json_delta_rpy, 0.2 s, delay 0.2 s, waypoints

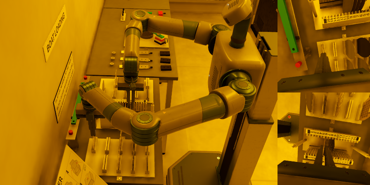R 526 -2 104, 0 -1 -100, 100 0 0, 8. L 695 197 100, 0 0 -100, -100 0 0, 0. Base. Camera 476 1219 1191, 1 -77 -63, -100 -2 2

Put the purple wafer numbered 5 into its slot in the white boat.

{"right": {"position": {"x": 1.6, "y": -0.1, "z": 11.9}, "rotation": {"roll": 0.1, "pitch": -0.1, "yaw": 0.0}, "grip": 0.05}, "left": {"position": {"x": -0.8, "y": -0.4, "z": 43.6}, "rotation": {"roll": 0.1, "pitch": -0.1, "yaw": 0.1}}, "base": {"forward": 0.1, "left": -0.2, "turn_left": 0.0}}
